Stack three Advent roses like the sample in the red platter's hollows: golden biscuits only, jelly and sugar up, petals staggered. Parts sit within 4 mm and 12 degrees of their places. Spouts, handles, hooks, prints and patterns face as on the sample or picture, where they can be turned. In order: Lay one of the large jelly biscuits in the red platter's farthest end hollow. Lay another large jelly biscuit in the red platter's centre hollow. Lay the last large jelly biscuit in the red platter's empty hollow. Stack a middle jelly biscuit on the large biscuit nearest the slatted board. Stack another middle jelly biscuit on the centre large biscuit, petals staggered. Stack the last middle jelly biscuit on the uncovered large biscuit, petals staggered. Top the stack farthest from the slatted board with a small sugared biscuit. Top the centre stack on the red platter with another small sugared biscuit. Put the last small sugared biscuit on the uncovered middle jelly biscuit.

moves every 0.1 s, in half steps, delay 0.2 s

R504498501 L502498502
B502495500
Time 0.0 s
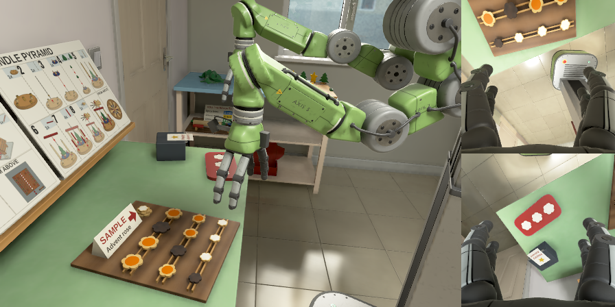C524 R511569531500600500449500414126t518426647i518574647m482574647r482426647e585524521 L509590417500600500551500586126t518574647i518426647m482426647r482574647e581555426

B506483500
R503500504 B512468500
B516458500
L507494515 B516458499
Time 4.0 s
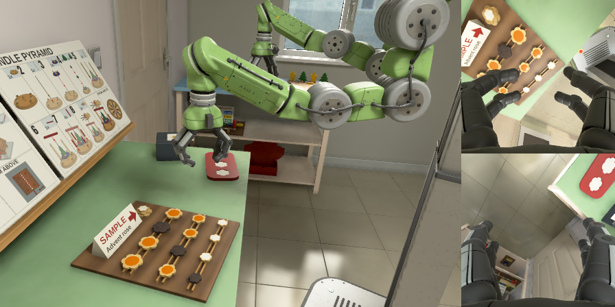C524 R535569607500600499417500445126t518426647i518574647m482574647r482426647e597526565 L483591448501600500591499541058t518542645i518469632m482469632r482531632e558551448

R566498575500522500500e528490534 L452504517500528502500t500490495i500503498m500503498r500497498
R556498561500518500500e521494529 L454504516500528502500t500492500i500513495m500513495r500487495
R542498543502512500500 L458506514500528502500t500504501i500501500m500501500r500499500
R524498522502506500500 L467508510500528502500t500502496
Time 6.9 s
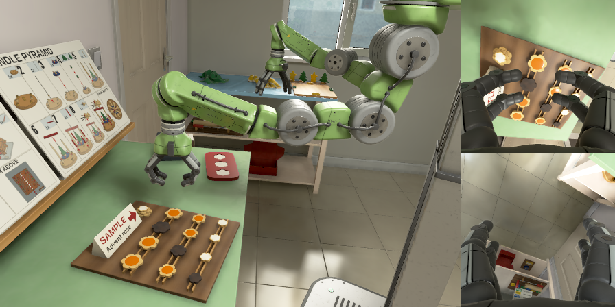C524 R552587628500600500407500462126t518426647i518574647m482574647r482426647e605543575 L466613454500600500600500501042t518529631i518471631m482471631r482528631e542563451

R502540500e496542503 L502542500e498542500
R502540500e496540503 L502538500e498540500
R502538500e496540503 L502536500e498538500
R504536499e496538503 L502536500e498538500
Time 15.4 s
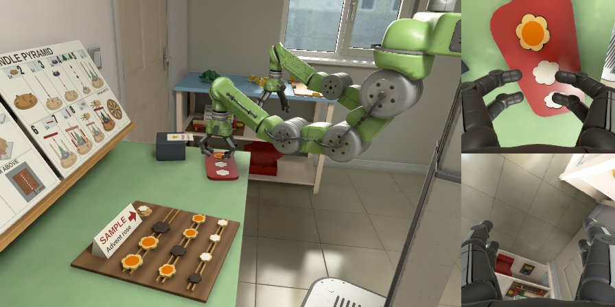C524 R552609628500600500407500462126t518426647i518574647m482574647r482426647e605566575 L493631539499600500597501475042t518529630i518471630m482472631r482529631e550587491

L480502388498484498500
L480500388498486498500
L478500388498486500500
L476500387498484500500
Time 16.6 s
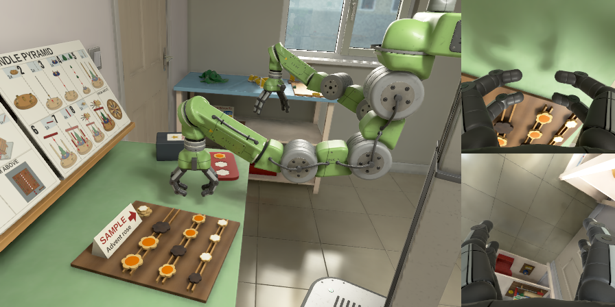C524 R552609628500600500407500462126t518426647i518574647m482574647r482426647e605566575 L477631471500600500600500507042t518529630i518471630m482472631r482529631e550593458

L459498398498486502500
L459498398498486502500
L457498398500486500500
L458500400500486500500
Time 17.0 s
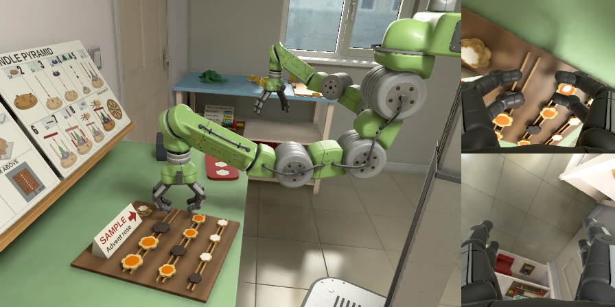C524 R552609628500600500407500462126t518426647i518574647m482574647r482426647e605566575 L468631449500600500598500518042t518529630i518471630m482472631r482529631e543592450

L457502406498484502500
L460506414498484502500
L468514437498486502500
L480518459500486502500
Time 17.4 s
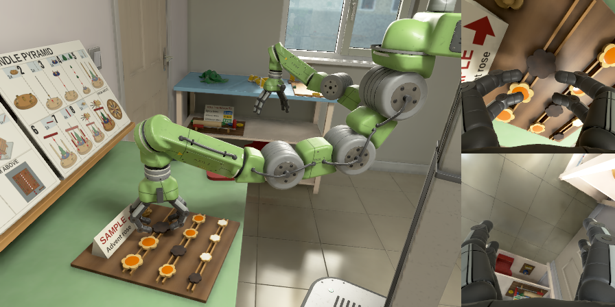C524 R552608628500600500407500462126t518426647i518574647m482574647r482426647e605566575 L459632429501600500596499528042t518529630i518471630m482472631r482529631e534588441

L493514481
hold
L502498502498500502500
hold
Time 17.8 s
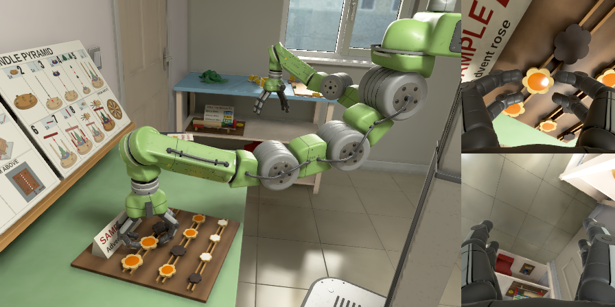C524 R552608628500600500407500462126t518426647i518574647m482574647r482426647e605566575 L455635421501600501593499536042t518529630i518471630m482471631r482529631e529586435

L502500502t500495500i500503500m500503500r500497500
L502506502t500493500i500505500m500505500r500495500
L503510504m500505500r500495500
L502508502i500505500m500505500r500495500
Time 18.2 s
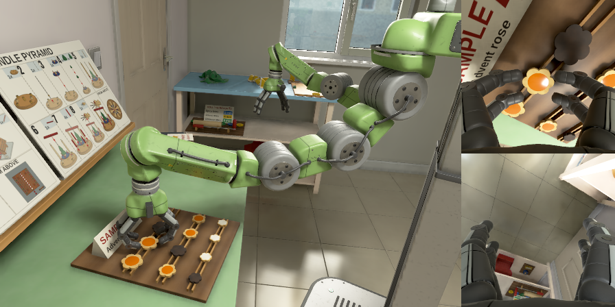C524 R552608628500600500407500462126t518426647i518574647m482574647r482426647e605566575 L455635421500600500593500536038t518527630i518472630m482473631r482528631e530586436

L502502502i500505500m500505500r500495500
hold
Lt500503500i500501500m500501500r500499500
Lt500500499i500504498m500504498r500496498
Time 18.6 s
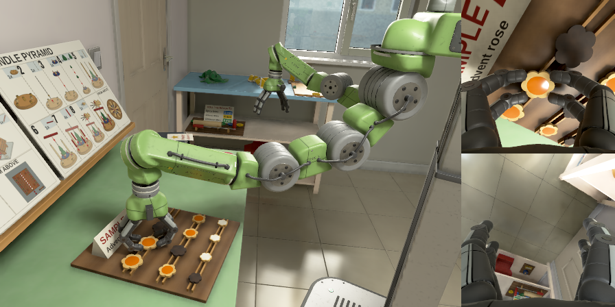C524 R552608628500600500407500462126t518426647i518574647m482574647r482426647e605566575 L455637421500600500593500536028t518522630i518478631m482478631r482522631e530587436

Lm500505497r500495497
Lt500496499i500506498m500507497r500493497
L502496500
L502490500
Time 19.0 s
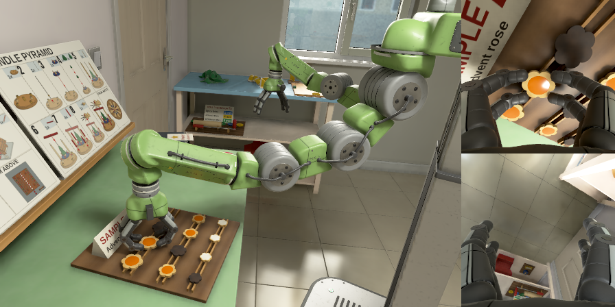C524 R552608628500600500407500462126t518426647i518574647m482574647r482426647e605566575 L455637421500600500593500536028t518523630i518479630m482479630r482522631e530587436

L502484500
L502478500
L504476501
L504482501
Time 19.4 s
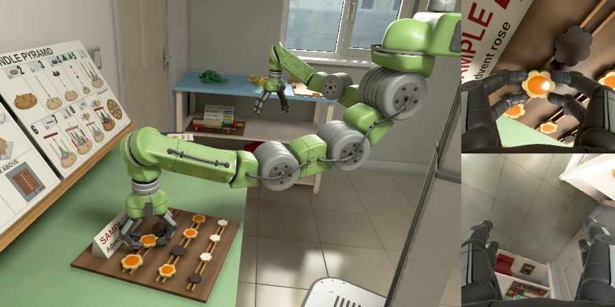C524 R552608628500600500407500462126t518426647i518574647m482574647r482426647e605566575 L455635421500600500593500536028t518523630i518479631m482479630r482522631e530586436

hold
hold
hold
L509494519500506500500
L517490540500514500500
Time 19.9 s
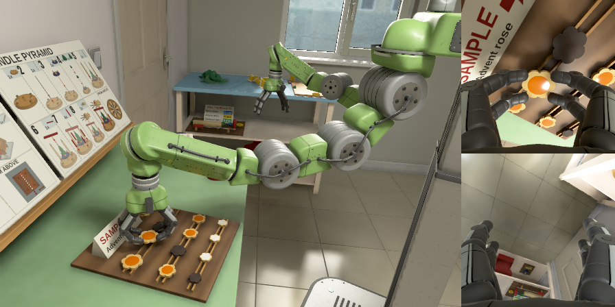C524 R552608628500600500407500462126t518426647i518574647m482574647r482426647e605566575 L455632421500600500593500536028t518523630i518479631m482479631r482522631e530585436

L526490566500518500500
L531492584500518500500
L538494599500518500500
L539496605500518500500
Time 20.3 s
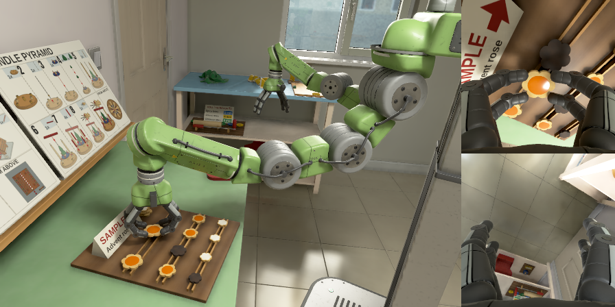C524 R552608628500600500407500462126t518426647i518574647m482574647r482426647e605566575 L457631429500600500596500528028t518523630i518479631m482479631r482522631e532587439

L540498609502518498500
L540498609502518498500
L539498607502516500500
L539500607502516500500
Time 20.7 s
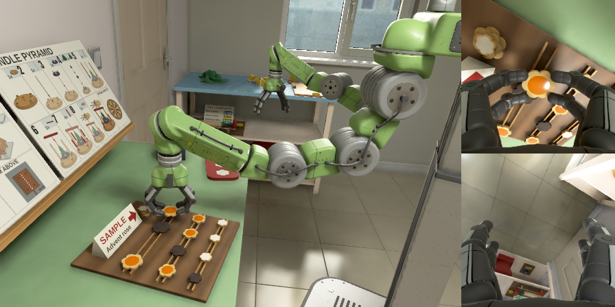C524 R552609628500600500407500462126t518426647i518574647m482574647r482426647e605566575 L465631450499600500599501515028t518523630i518479631m482479631r482522631e539592449

L540498609502518500500
L540498609502518500500
L541498606502518500500
L541500606502518498500
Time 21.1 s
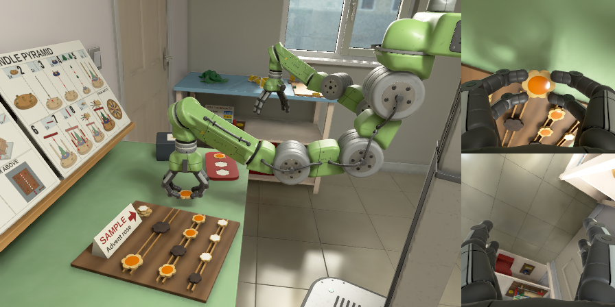C524 R552609628500600500407500462126t518426647i518574647m482574647r482426647e605566575 L473631473499600501600501503028t518523630i518479631m482479631r482522631e545594458

L539500607502518498500
L539498607502518500500
L539498607502516500500
L539496607502516500500
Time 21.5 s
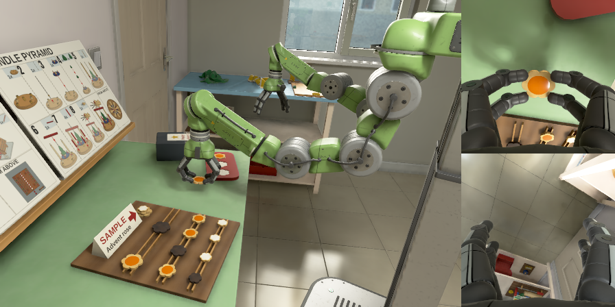C524 R552609628500600500407500462126t518426647i518574647m482574647r482426647e605566575 L481631495500600501599500490028t518523630i518479631m482479631r482522631e548595468

L539498607502518500500
L539498607502518500500t500497498i500506497m500506498r500493498
L538498599502518500500
L535500591502518500500
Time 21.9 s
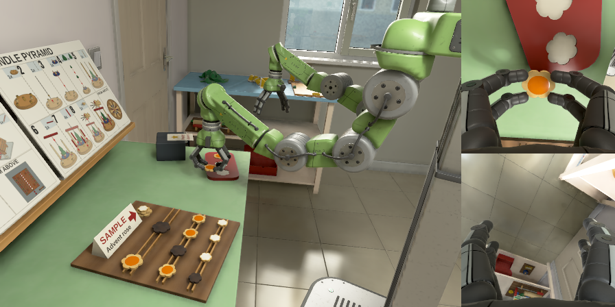C524 R552609628500600500407500462126t518426647i518574647m482574647r482426647e605566575 L489631518501600501598500478028t518523630i518479631m482479631r482522631e550594478

L527502572502518502500
L521504551502516502500
L512502524502510500500
L505500505502504500500
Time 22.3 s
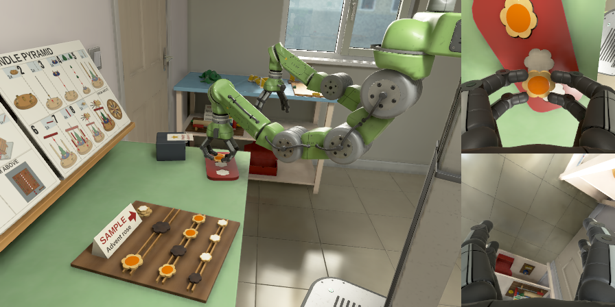C524 R552609628500600500407500462126t518426647i518574647m482574647r482426647e605566575 L496631537501600501594500465028t518523630i518479630m482479631r482522631e551593488

hold
hold
hold
hold
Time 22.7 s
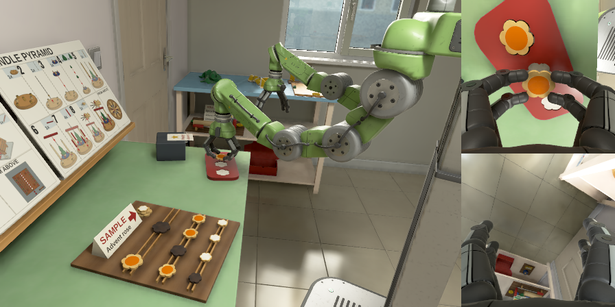C524 R552609628500600500407500462126t518426647i518574647m482574647r482426647e605566575 L497632541501600502592500461028t518523630i518479630m482479631r482522631e551593490

hold
L499498496
hold
hold
hold
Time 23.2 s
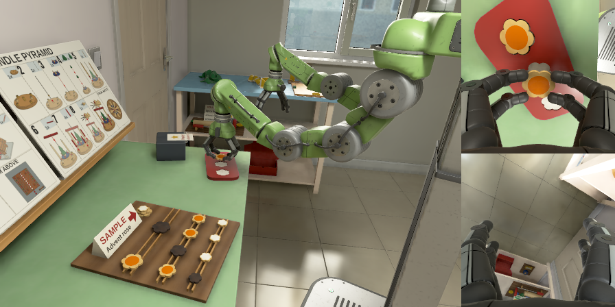C524 R552609628500600500407500462126t518426647i518574647m482574647r482426647e605566575 L497632541501600502592500461028t518523630i518479630m482479631r482522631e551593490

L502512498
L502524498498500502500
L504528497496500503500
L504520499
L502516500
